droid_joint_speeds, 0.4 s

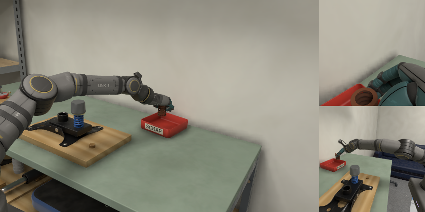R joints 158 -67 120 54 42 25 74, 768 -92 113, 71 21 -67, 29 -96 0, 29, tips 12 16 105, 19 57 106, 3 58 105. Torso joints 495. Base. Camera -194 -507 493, 86 38 -34, 43 -90 7

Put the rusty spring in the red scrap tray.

[0.08, -0.12, -0.01, -0.18, 0.01, 0.03, 0.07, 0.82, 0.000, 0.000, 0.000, 0.000, 0.000, 0.000, 0.000, 0.000, 0.000, 0.000, 0.000, 0.000, 0.000]
